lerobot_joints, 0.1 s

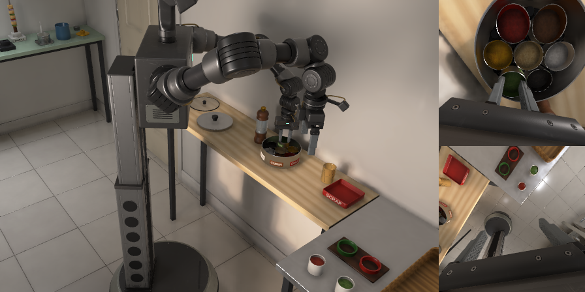R joints -39 141 42 95 -76 36 135, 516 -396 477, 0 0 -100, 0 -100 0, 110. L joints 81 23 -119 70 -56 2 49, 575 264 65, 0 0 -100, -100 2 0, 31. Torso joints 927. Base. Camera 218 -1538 1185, 2 84 -54, 100 0 4
{"right_j1.pos": -39.4, "right_j2.pos": 141.1, "right_j3.pos": 42.5, "right_j4.pos": 95.4, "right_j5.pos": -76.0, "right_j6.pos": 35.9, "right_j7.pos": 134.8, "right_grip.pos": 100, "left_j1.pos": 80.6, "left_j2.pos": 23.5, "left_j3.pos": -119.0, "left_j4.pos": 70.2, "left_j5.pos": -56.4, "left_j6.pos": 2.4, "left_j7.pos": 48.7, "left_grip.pos": 28, "t1.pos": 926.9, "forward.pos": 0.0, "left.pos": 0.0, "turn_left.pos": 0.0}

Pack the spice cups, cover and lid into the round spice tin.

{"right_j1.pos": -39.3, "right_j2.pos": 141.0, "right_j3.pos": 42.5, "right_j4.pos": 95.6, "right_j5.pos": -76.0, "right_j6.pos": 35.8, "right_j7.pos": 134.9, "right_grip.pos": 100, "left_j1.pos": 78.4, "left_j2.pos": 22.5, "left_j3.pos": -119.4, "left_j4.pos": 67.5, "left_j5.pos": -54.8, "left_j6.pos": 2.2, "left_j7.pos": 47.2, "left_grip.pos": 31, "t1.pos": 926.9, "forward.pos": 0.1, "left.pos": 0.0, "turn_left.pos": 0.0}
